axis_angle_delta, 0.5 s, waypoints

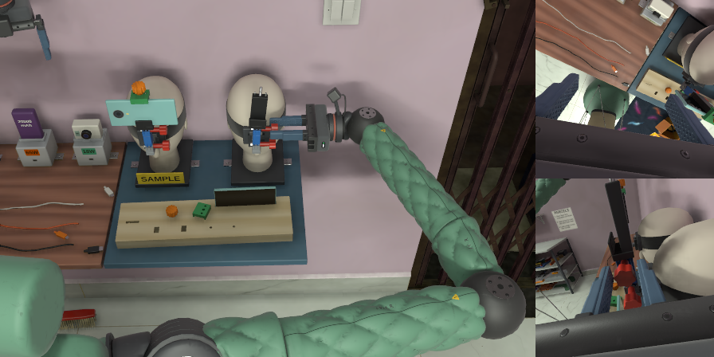R 624 -554 237, 26 97 0, 97 -26 4, 31. L 771 -43 436, 0 0 -100, 0 -100 0, 110. Camera -385 -261 1184, 66 -18 -73, -27 -96 -1

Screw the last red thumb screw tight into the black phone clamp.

right position: 0.0 0.0 0.0; rotation: -0.26 -0.97 0.00 63.4
left position: 0.0 0.0 0.0; rotation: 0.38 0.89 0.26 0.1
